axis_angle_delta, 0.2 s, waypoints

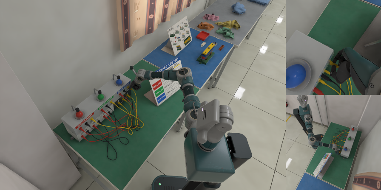R 454 -644 127, 62 28 -74, -35 -74 -57, 0, tips 15 37 105, 19 57 108, 7 45 63, -10 43 56, -22 42 51. Base. Camera 341 374 1249, 0 -65 -76, -100 -5 5

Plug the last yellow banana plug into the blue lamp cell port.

position: 1.1 -0.1 0.4; rotation: -0.12 -0.72 0.68 0.8; thumb: 0.5 2.0 -1.3; index: 0.4 -2.0 -1.4; middle: 0.0 0.0 0.0; ring: 0.0 0.0 0.0; little: 0.0 0.0 0.0
base: 0.0 0.0 0.0
